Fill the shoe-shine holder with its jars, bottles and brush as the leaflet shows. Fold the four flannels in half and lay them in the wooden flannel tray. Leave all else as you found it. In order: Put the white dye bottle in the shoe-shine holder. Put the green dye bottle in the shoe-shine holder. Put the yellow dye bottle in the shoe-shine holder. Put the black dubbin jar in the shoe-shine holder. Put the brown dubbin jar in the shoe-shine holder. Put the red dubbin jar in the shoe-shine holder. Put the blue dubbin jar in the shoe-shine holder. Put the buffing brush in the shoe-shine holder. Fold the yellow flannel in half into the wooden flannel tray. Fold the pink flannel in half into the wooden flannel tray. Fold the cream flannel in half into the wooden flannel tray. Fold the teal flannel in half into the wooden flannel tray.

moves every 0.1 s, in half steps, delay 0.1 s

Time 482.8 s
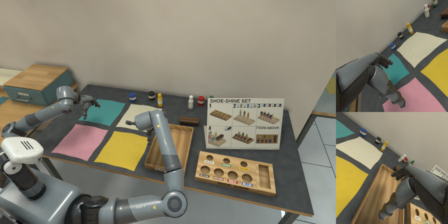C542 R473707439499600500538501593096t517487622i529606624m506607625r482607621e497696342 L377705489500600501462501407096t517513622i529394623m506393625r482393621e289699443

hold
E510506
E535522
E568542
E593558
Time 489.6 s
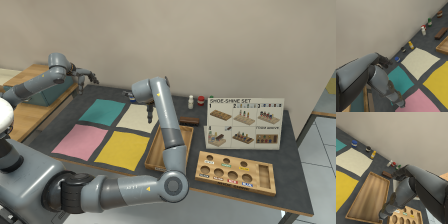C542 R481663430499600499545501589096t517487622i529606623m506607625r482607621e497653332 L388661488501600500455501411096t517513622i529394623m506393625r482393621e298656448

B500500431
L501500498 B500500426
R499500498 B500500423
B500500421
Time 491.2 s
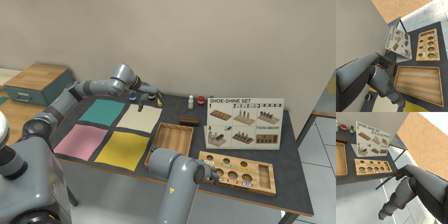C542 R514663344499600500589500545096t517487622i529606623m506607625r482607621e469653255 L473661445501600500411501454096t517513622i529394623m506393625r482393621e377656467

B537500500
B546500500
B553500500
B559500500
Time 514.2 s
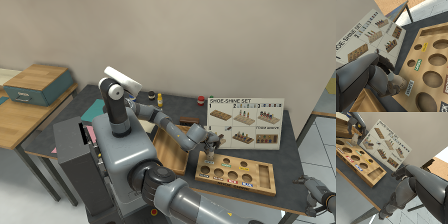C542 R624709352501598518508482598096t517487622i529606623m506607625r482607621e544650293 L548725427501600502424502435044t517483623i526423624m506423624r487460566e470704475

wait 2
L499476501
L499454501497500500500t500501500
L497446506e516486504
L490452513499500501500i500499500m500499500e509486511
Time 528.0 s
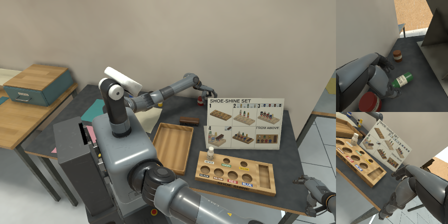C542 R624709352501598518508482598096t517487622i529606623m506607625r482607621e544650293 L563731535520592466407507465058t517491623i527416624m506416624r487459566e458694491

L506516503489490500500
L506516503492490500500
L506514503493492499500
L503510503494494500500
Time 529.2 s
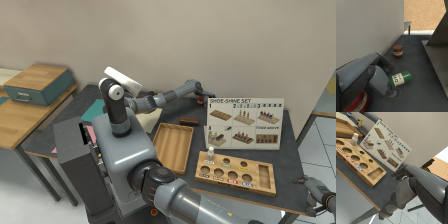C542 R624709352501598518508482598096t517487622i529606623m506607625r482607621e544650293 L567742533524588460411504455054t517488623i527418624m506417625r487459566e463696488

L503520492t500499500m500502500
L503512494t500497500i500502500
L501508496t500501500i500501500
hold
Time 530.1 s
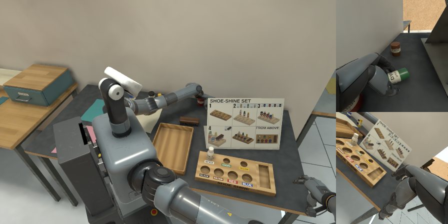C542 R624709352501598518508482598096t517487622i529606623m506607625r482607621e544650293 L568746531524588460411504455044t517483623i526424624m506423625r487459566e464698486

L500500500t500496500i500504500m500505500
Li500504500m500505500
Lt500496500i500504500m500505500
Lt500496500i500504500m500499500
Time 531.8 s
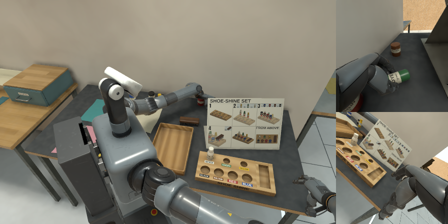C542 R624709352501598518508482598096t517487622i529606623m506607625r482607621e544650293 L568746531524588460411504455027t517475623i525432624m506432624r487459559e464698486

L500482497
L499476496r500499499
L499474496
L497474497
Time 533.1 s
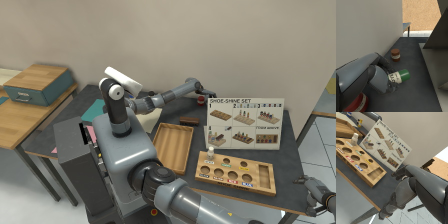C542 R624709352501598518508482598096t517487622i529606623m506607625r482607621e544650293 L566735530523589461410504456027t517475623i525432624m506432624r486458557e458698488

L469458500514504503500
L470464502517506503500
L470472504520506503500
L469474506521508504500
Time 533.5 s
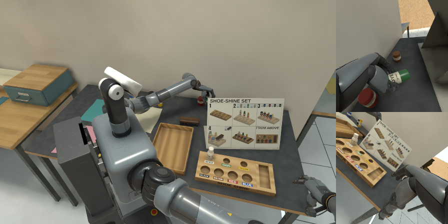C542 R624709352501598518508482598096t517487622i529606623m506607625r482607621e544650293 L560726530521593470409507459027t517475623i525432624m506432624r486458557e451699491

L469476506524508504500
L469478506524508504500
L468482507525508506500
L469484509525508506500
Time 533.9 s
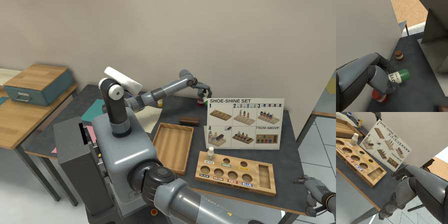C542 R624709352501598518508482598096t517487622i529606623m506607625r482607621e544650293 L553721532517597485407511465027t517475623i525432624m506432624r486458557e444698493

L470488507524508504500
L470492507524508504500
L473494507524508504500
L473498507524508504500
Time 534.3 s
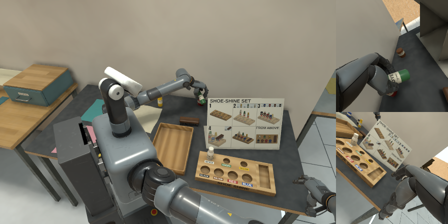C542 R624709352501598518508482598096t517487622i529606623m506607625r482607621e544650293 L546718534513599503405513473027t517475623i525432624m506432624r486458557e436697494

L475500506524508504500
L476500507525508506500
L479500507525508506500
L479500507524508504500
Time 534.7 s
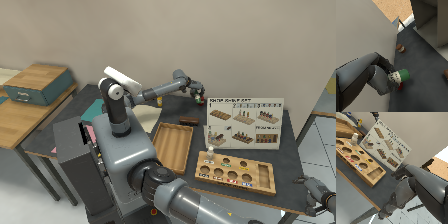C542 R624709352501598518508482598096t517487622i529606623m506607625r482607621e544650293 L541718536510597521403514482027t517475623i525432624m506432624r486458557e430697495

L479500507524508504500
L479500510524508504500
L479502510524508504500
L479502510524508504500
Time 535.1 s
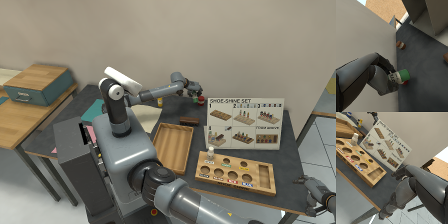C542 R624709352501598518508482598096t517487622i529606623m506607625r482607621e544650293 L536718539509592538401514490027t517475623i525432624m506432624r486458557e424696495

L480502511524508504500
L480500511525508503500
L477502511527508504500e470492499
L476502513525506506500
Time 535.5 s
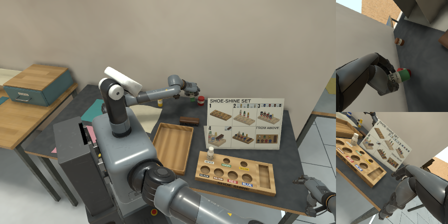C542 R624709352501598518508482598096t517487622i529606623m506607625r482607621e544650293 L532718542509584554401512499027t517475623i525432624m506432624r486458557e419695494

L477502514524506504500
L476504516524508504500
L473508519525508506500
L469512523525508503500
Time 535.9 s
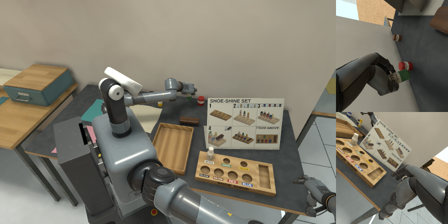C542 R624709352501598518508482598096t517487622i529606623m506607625r482607621e544650293 L527718546510572568400508506027t517475623i525432624m506432624r486458557e412694493

L466520528525508503500
L468528530524506504500
L473534527524506504500
L479538518524508504500
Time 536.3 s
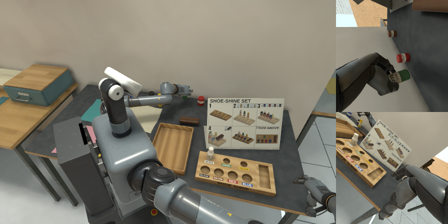C542 R624709352501598518508482598096t517487622i529606623m506607625r482607621e544650293 L520722552512559580401503513027t517475623i525432624m506432624r486458557e406695490

L487538510517506503500
L494538503510502501500
L500532500
L501526499
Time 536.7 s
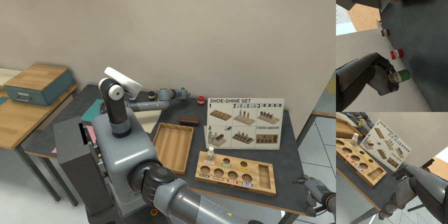C542 R624709352501598518508482598096t517487622i529606623m506607625r482607621e544650293 L517730555514548587401499517027t517475623i525432624m506432624r486458557e405701485

L500514500
hold
hold
hold
hold
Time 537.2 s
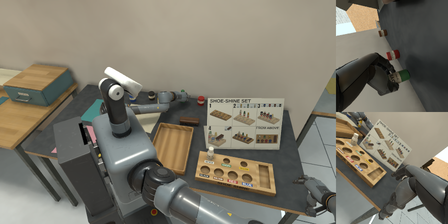C542 R624709352501598518508482598096t517487622i529606623m506607625r482607621e544650293 L517734554514548587401499517027t517475623i525432624m506432624r486458557e406704483

hold
L500498500
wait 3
L500508500
L500516500
L500518500
L500516500
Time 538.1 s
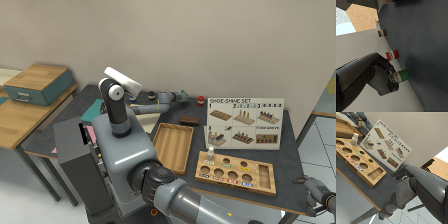C542 R624709352501598518508482598096t517487622i529606623m506607625r482607621e544650293 L517735555514548587401499517027t517475623i525432624m506432624r486458557e406705483

L500512500
L499510499
L499508499
L499506501
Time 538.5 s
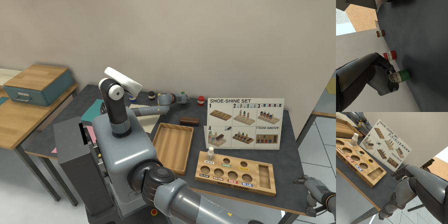C542 R624709352501598518508482598096t517487622i529606623m506607625r482607621e544650293 L517738554514548587401499517027t517475623i525432624m506432624r486458557e407706481

L500504500
L500502500t502486497i500507498m500507498
L500502500t501495499i500502499m500502499
Lt500501500i500499500m500499500
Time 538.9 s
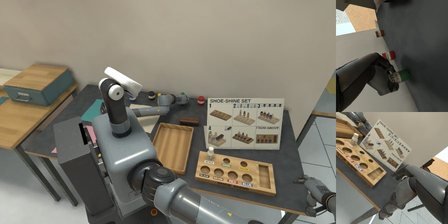C542 R624709352501598518508482598096t517487622i529606623m506607625r482607621e544650293 L517739555514548587401499517028t517476623i525432624m506432624r486458557e407707481

Lt500501500i500499500m500499500
Lt500502500i500498500m500498500
Lt500502500i500498500m500498500
Lt500505500i501494500m500494500r500501501
Lt500510500i501489500m500489500r500501505
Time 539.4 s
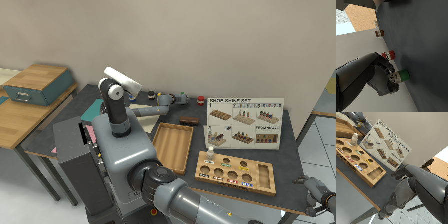C542 R624709352501598518508482598096t517487622i529606623m506607625r482607621e544650293 L517739555514548587401499517033t517478623i526430624m506429624r486458557e407707481

Lt500513500i501486500m500486500r500502506
Lr500502506
Lr500501505
Lr500500504
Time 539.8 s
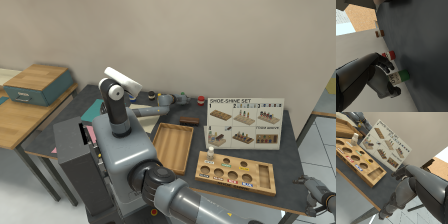C542 R624709352501598518508482598096t517487622i529606623m506607625r482607621e544650293 L517739555514548587401499517058t517490624i527416624m506416624r487460563e407707481

hold
hold
hold
hold
L497492486
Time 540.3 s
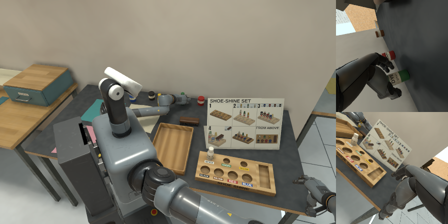C542 R624709352501598518508482598096t517487622i529606623m506607625r482607621e544650293 L517739555514548587401499517062t517492623i527415624m506414624r487460567e407707481

L496482473
L494474466
L493466468497498500500
L494458477487494499500
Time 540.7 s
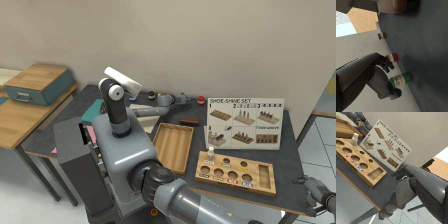C542 R624709352501598518508482598096t517487622i529606623m506607625r482607621e544650293 L516735549514548587401499517062t517492623i527415624m506414624r487460567e404706480

L496452487479490499500t500499500m500501500
L496448493475490497500
L496448496472490497500i500501500
L497456497473488499500
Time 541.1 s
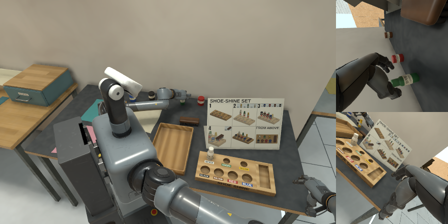C542 R624709352501598518508482598096t517487622i529606623m506607625r482607621e544650293 L515725546510561579401503510061t517492623i527415624m506415624r487460567e402699485

L499462501473488499500t500499500
L500472506473488499500m500501500
L501474510472488497500i500501500
L503478511472488497500
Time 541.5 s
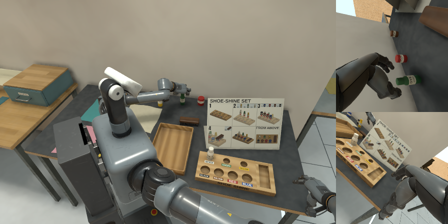C542 R624709352501598518508482598096t517487622i529606623m506607625r482607621e544650293 L515718546504575566400505500060t517491623i527415624m506415624r487460567e403692490

L503476514475488497500t500499500
L503480517475488497500m500501500
L503482517473488499500i500501500m500500501
L503486517473488499500t500499500m500501500
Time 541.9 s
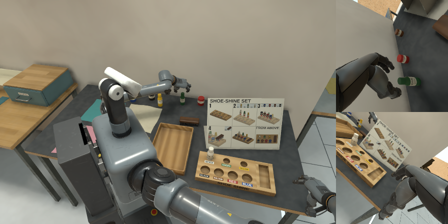C542 R624709352501598518508482598096t517487622i529606623m506607625r482607621e544650293 L515714549501587549401507490059t517491623i527416624m506416624r487460567e407689494

L503490517475488497500
L503494517473488496500t500499500
L503496517473488496500
L503498520475488497500t500495500i500503500m500502500
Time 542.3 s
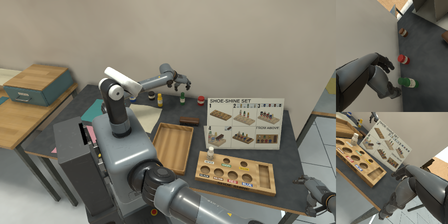C542 R624709352501598518508482598096t517487622i529606623m506607625r482607621e544650293 L516713552499595530402506480057t517490623i527417624m506417624r487460567e412687497

L503500520475488497500t500498500i500502500
L502502518473488499500t500495500i500503500m500502500
L500504517475488497500t500501500i500501500
L500508511477490497500t500501500
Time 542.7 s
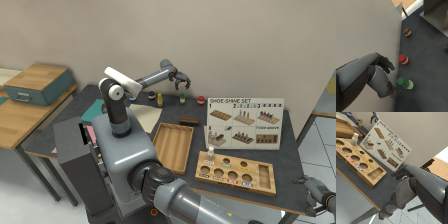C542 R624709352501598518508482598096t517487622i529606623m506607625r482607621e544650293 L516713555499599511405502470051t517486623i527419624m506418625r487460567e418686499

L500512508482492499500t500501500
L499516504
L500520500
L500514500500500500500
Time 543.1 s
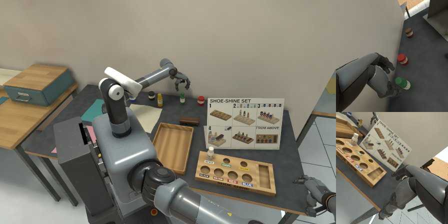C542 R624709352501598518508482598096t517487622i529606623m506607625r482607621e544650293 L516716556500600500406500466052t517487623i527419624m506419625r487460567e421687499

hold
hold
hold
L503516503
L504532504t500498500i500502500m500503500
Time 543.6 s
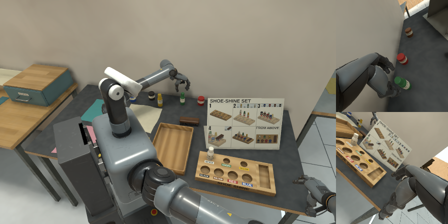C542 R624709352501598518508482598096t517487622i529606623m506607625r482607621e544650293 L516717556500600500406500466052t517487623i527419624m506419625r487460567e422687499

L504540504t500496500m500502500
L501540501t500498500m500502500
L500530500
L499520499t500495500i500503500m500503500r500500499
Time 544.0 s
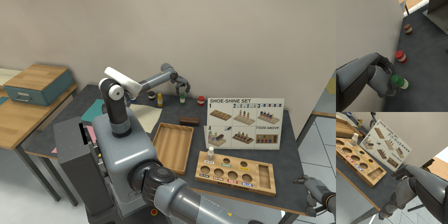C542 R624709352501598518508482598096t517487622i529606623m506607625r482607621e544650293 L517725557500600500406500466048t517485623i526421624m506421625r487460567e423690498

L500508500t500498500i500502500m500502500r500500501
Lt500497500r500499500
Lt500493499i500504500m500504499r500500498
Lt500499500i500501500m500501500r500500499
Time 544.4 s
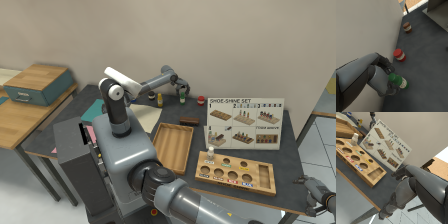C542 R624709352501598518508482598096t517487622i529606623m506607625r482607621e544650293 L517728557500600500406500466043t517482624i526423624m506423625r487460567e423691497

Lt500495500i500503500m500503500
Lt500498500i500503500m500503500r500500502
Lt500497500i500504500m500505500r500500501
Lt500497500i500504500m500505500
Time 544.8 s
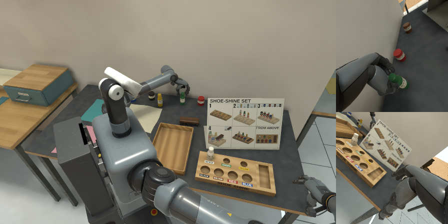C542 R624709352501598518508482598096t517487622i529606623m506607625r482607621e544650293 L517728557500600500406500466034t517477623i526427624m506427624r487460566e423691497

Li500504500m500504500
Lt500497500i500504500m500504500
Lt500497500i500504500m500504500
Lt500497500i500504500m500504500
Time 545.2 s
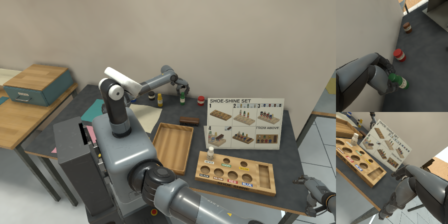C542 R624709352501598518508482598096t517487622i529606623m506607625r482607621e544650293 L517728557500600500406500466026t517474623i525432624m506432624r487460567e423691497

Lt500497500i500504500m500504500
Lt500497500i500504500m500504500
Lt500501500i500499500m500504500
Li500499500m500505500
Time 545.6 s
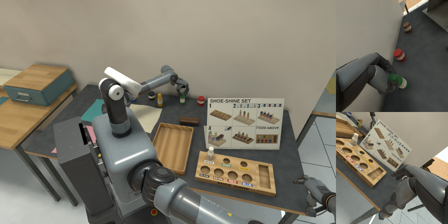C542 R624709352501598518508482598096t517487622i529606623m506607625r482607621e544650293 L517727557500600500406500466021t517473624i525435625m506436624r487460567e423691497

Lt500496499i500502499m500501499
Lt501490498i500505499m500502499r500500498
Lm500500499r500500497
Lt500493499i500503500
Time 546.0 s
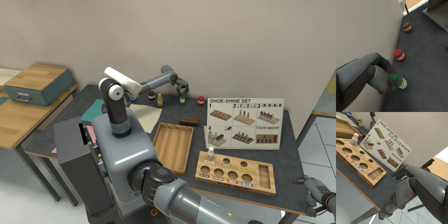C542 R624709352501598518508482598096t517487622i529606623m506607625r482607621e544650293 L517727557500600500406500466019t517472623i525436624m506437624r487460566e423691497

Li500504500m500503499r500500497
Lt500492498i500505499r500500497
Lt501492498m500504498
Lt501490497i499506498m500505498r500500497
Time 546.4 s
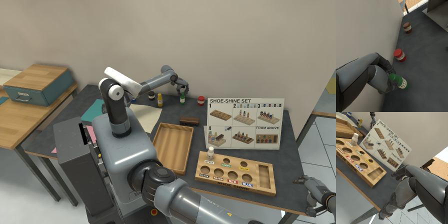C542 R624709352501598518508482598096t517487622i529606623m506607625r482607621e544650293 L517727557500600500406500466018t517471623i525436625m506437624r487460562e423691497

hold
Lr500500497
Lt501489498r500499497
L500502500
Li499506499
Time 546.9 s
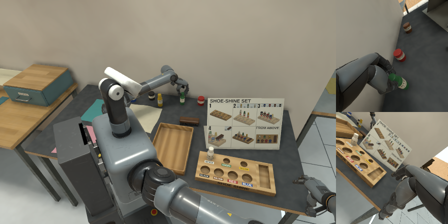C542 R624709352501598518508482598096t517487622i529606623m506607625r482607621e544650293 L517727557500600500406500466018t516471623i525436625m506438624r487459558e423691497

Lt502489497r500499499
Lt502487496i499507498m500506498r500498499
hold
L500490500i499508498
L499470499
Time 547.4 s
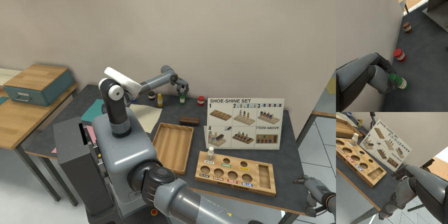C542 R624709352501598518508482598096t517487622i529606623m506607625r482607621e544650293 L517727557500600500406500466017t517471623i525436625m506438624r486457556e423691497

L500452497
L499446493500498500500
L497450480500496500500
L496458462500494500500
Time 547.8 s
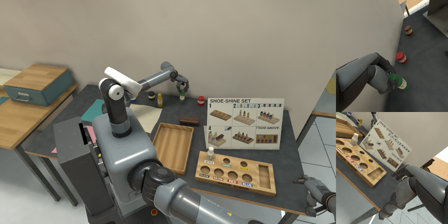C542 R624709352501598518508482598096t517487622i529606623m506607625r482607621e544650293 L517719556500600500406500465017t517471623i525436625m506438624r486457556e422688498

L495468442500494500500
L497474426500494500500
L497480418500494500500
L495484414500494500500
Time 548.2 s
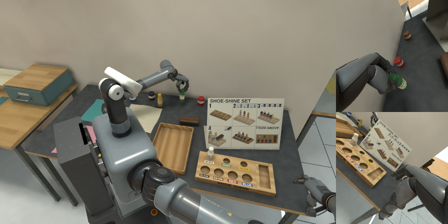C542 R624709352501598518508482598096t517487622i529606623m506607625r482607621e544650293 L516712545500600500408500461017t517471623i525436625m506438624r486457556e416688497

L495490417
L498496422497498500500
L500500426497498500500
L500500429
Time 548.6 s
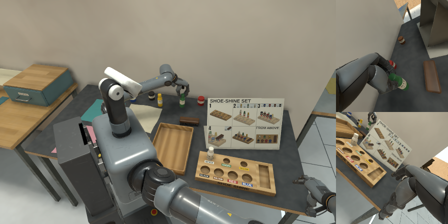C542 R624709352501598518508482598096t517487622i529606623m506607625r482607621e544650293 L516710527500600500409500458017t517471623i525436625m506438624r486457556e410690495

L501500428
L502500426
L501500428
L502500426
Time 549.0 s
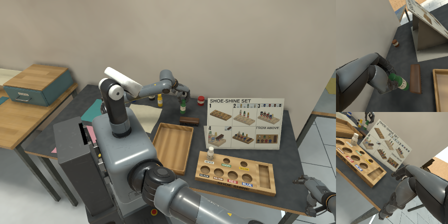C542 R624709352501598518508482598096t517487622i529606623m506607625r482607621e544650293 L516710511500600500410500457017t517471623i525436625m506438624r486457556e408692493

L504498428
L507498431
L508500429
L510500425
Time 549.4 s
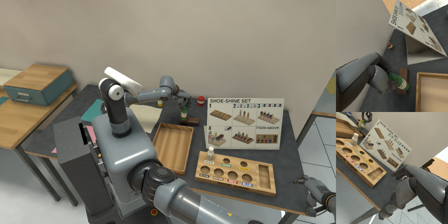C542 R624709352501598518508482598096t517487622i529606623m506607625r482607621e544650293 L517710495500600500410500457017t517471623i525436625m506438624r486457556e409693492

L510500431
L510500442
L510500450e540546480
L512500450e562598440
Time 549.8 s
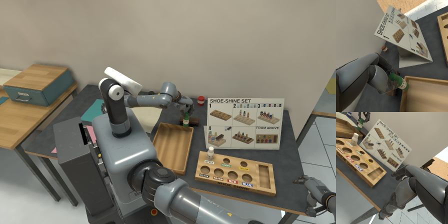C542 R624709352501598518508482598096t517487622i529606623m506607625r482607621e544650293 L519710481500600500410500457017t517471623i525436625m506438624r486457556e415695493

L517500441e573602426
L521500433e569562447
L525500435e561526476
L531500440
